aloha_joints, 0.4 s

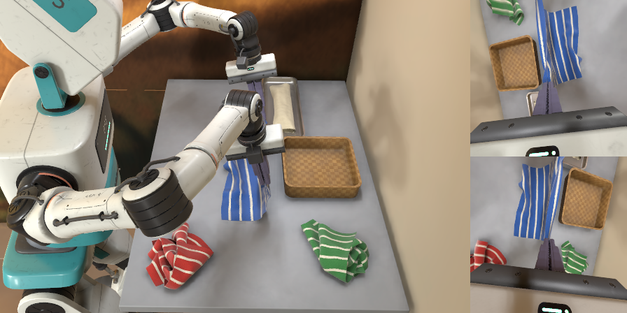R joints 124 27 -111 96 -69 70 -21, 507 -74 146, 23 15 -96, 97 -11 21, 2. L joints 106 42 -89 91 -79 85 -47, 535 170 145, 19 -19 -96, -97 10 -21, 2. Torso joints 301. Base. Camera 357 -829 938, 8 72 -68, 99 -10 0
[1.847, 0.733, -1.557, 1.594, -1.382, 1.490, -0.815, 0.02, 2.162, 0.474, -1.937, 1.673, -1.199, 1.222, -0.373, 0.02, 0.301, 0.000, 0.000, 0.000]

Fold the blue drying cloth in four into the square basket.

[1.978, 0.799, -1.528, 1.712, -1.276, 1.588, -0.735, 0.01, 2.298, 0.502, -1.879, 1.767, -1.095, 1.310, -0.304, 0.00, 0.301, 0.000, 0.000, 0.000]
